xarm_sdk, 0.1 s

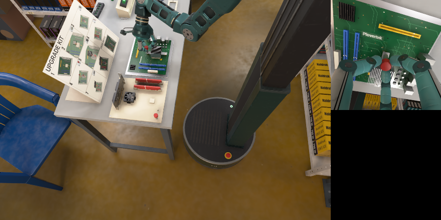R 469 -137 67, 1 0 -100, -24 -97 0, 19, tips 0 -18 152, 15 9 153, -16 9 152. Base. Camera 158 593 968, 15 -39 -91, -98 -18 -9
arm.set_servo_cartesian([469.1, -136.7, 67.4, 179.9, -0.8, -13.8])
arm.set_gripper_position(107)
arm.move_thumb(0.0, -17.7, 152.3)
arm.move_index(14.9, 8.6, 152.8)
arm.move_middle(-15.5, 9.0, 152.2)
base.move(0.0, 0.0, 0.0)

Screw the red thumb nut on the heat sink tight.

arm.set_servo_cartesian([469.0, -136.7, 67.3, 180.0, -0.1, -29.3])
arm.set_gripper_position(11)
arm.move_thumb(0.0, -14.7, 151.3)
arm.move_index(10.9, 6.6, 150.8)
arm.move_middle(-12.7, 7.7, 152.1)
base.move(-0.1, 0.0, 0.0)
